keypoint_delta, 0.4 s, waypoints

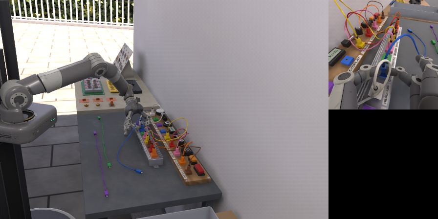R -85 799 1576, 43 56 -71, -85 0 -52, 7, tips 0 -17 157, 30 95 176, 0 14 159, -30 95 176. Base. Camera 863, 2 39 92, 100 -6 0

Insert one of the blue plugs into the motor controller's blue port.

R500499500505500503497500498t500498500i500501500m500502500r500500500 B500500500
